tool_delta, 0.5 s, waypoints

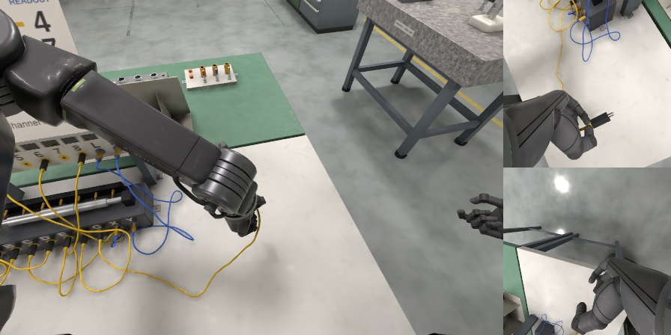R 437 437 232, -92 16 36, 17 98 1, 23, tips 14 15 90, 14 64 92, 6 37 63, -8 34 55, -18 33 50. L 13 449 233, 64 65 41, 59 -76 28, 0, tips 14 -30 91, 16 -43 91, 5 -38 53, -9 -36 47, -18 -35 43. Base. Head 0 53. Camera 672, 0 80 61, 100 0 0

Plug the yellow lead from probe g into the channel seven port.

R500500500500500500501t500500500i500501500m500500500l500500500 L496505503492500503500t501493497i501506497m500500500r500500500l500500500 B500500500
